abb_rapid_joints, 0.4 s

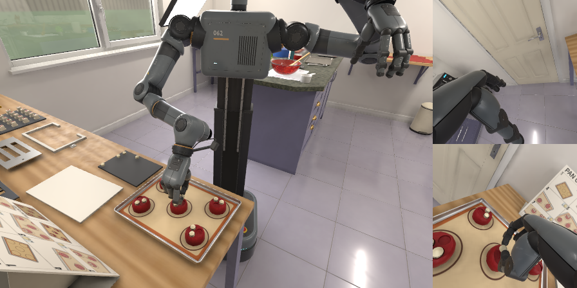R joints 28 31 -51 96 6 -75 73, 592 -114 55, 0 1 -100, 97 -25 0, 2, tips 17 32 107, 25 56 109, 6 45 63, -14 43 56. L joints 1 80 33 137 77 -99 53, 440 359 445, 0 -2 -100, -97 -24 0, 96, tips 17 13 122, 29 -106 123, 6 -107 125, -18 -107 121. Torso joints 802. Base. Camera 1081 56 572, -84 -11 -53, -14 99 2
T_ROB_R: MoveAbsJ [27.5,31.1,-51.4,95.8,5.6,-75.2,73.5], vmax, fine, tool0;
T_ROB_R: g_MoveTo 1.9;
T_ROB_R: Set_thumb [16.8,31.9,107.0];
T_ROB_R: Set_index [24.7,55.7,108.7];
T_ROB_R: Set_middle [5.6,44.7,63.3];
T_ROB_R: Set_ring [-13.5,42.6,56.0];
T_ROB_L: MoveAbsJ [0.9,80.3,33.0,137.4,76.8,-99.3,53.0], vmax, fine, tool0;
T_ROB_L: g_MoveTo 96.0;
T_ROB_L: Set_thumb [16.9,12.7,122.0];
T_ROB_L: Set_index [29.1,-106.0,123.5];
T_ROB_L: Set_middle [5.6,-106.9,124.6];
T_ROB_L: Set_ring [-18.0,-107.0,121.0];
Set_torso [802.2];
Set_base [0.0,0.0,0.0];

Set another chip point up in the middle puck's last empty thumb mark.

T_ROB_R: MoveAbsJ [27.2,31.1,-51.6,95.4,5.2,-74.5,73.7], vmax, fine, tool0;
T_ROB_R: g_MoveTo 0.0;
T_ROB_R: Set_thumb [18.1,37.7,104.8];
T_ROB_R: Set_index [24.8,50.4,106.0];
T_ROB_R: Set_middle [5.6,44.8,63.2];
T_ROB_R: Set_ring [-13.4,42.1,56.2];
